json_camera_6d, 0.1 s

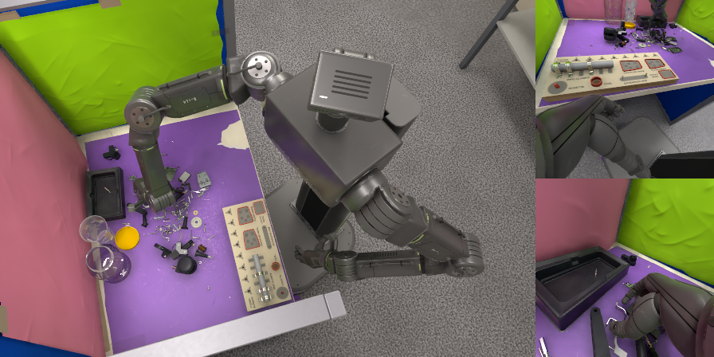R -432 59 1423, -39 46 79, -38 -87 32, 19, tips 13 17 105, 13 62 105, 5 37 62, -8 33 55, -17 33 50. L 138 206 1368, 5 -37 93, 89 -40 -21, 81, tips 13 10 103, 18 -89 104, 3 -90 105, -11 -90 102, -24 -88 86. Base. Camera 1385, 4 -36 -93
{"right": {"position": [-0.432, 0.059, 1.423], "rotation": [-0.837, 0.178, -0.518, -0.382, -0.868, 0.318], "gripper": 0.019, "thumb": [0.013, 0.017, 0.105], "index": [0.013, 0.062, 0.105], "middle": [0.005, 0.037, 0.062], "ring": [-0.008, 0.033, 0.055], "little": [-0.017, 0.033, 0.050]}, "left": {"position": [0.138, 0.206, 1.368], "rotation": [-0.453, -0.836, -0.311, 0.890, -0.403, -0.213], "gripper": 0.081, "thumb": [0.013, 0.010, 0.103], "index": [0.018, -0.089, 0.104], "middle": [0.003, -0.090, 0.105], "ring": [-0.011, -0.090, 0.102], "little": [-0.024, -0.088, 0.086]}, "base": [0.000, 0.000, 0.000]}

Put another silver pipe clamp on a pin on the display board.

{"right": {"position": [-0.433, 0.063, 1.432], "rotation": [-0.832, 0.184, -0.523, -0.388, -0.866, 0.314], "gripper": 0.020, "thumb": [0.013, 0.017, 0.105], "index": [0.013, 0.062, 0.105], "middle": [0.005, 0.037, 0.061], "ring": [-0.008, 0.033, 0.055], "little": [-0.017, 0.033, 0.050]}, "left": {"position": [0.139, 0.206, 1.368], "rotation": [-0.452, -0.836, -0.311, 0.891, -0.402, -0.212], "gripper": 0.081, "thumb": [0.013, 0.010, 0.103], "index": [0.018, -0.089, 0.104], "middle": [0.003, -0.090, 0.105], "ring": [-0.011, -0.090, 0.102], "little": [-0.024, -0.088, 0.086]}, "base": [0.000, 0.000, 0.000]}
